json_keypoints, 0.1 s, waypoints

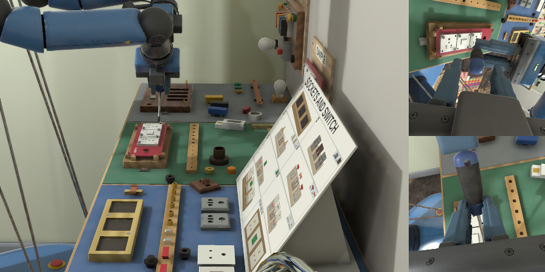R 389 21 128, 0 67 -75, 100 0 -1, 20. L 391 86 184, 0 -71 -70, 0 -70 71, 44. Base. Camera 487 -1382 510, 0 94 -34, 100 0 1
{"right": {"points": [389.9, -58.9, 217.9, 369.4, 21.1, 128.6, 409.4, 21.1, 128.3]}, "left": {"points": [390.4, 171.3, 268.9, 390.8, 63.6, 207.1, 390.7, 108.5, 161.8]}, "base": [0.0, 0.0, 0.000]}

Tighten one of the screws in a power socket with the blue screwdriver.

{"right": {"points": [390.2, -58.9, 217.8, 375.8, 21.1, 128.5, 403.5, 21.1, 128.3]}, "left": {"points": [389.9, 148.6, 246.5, 390.3, 40.8, 184.8, 390.2, 85.7, 139.4]}, "base": [-0.1, -0.3, 0.000]}
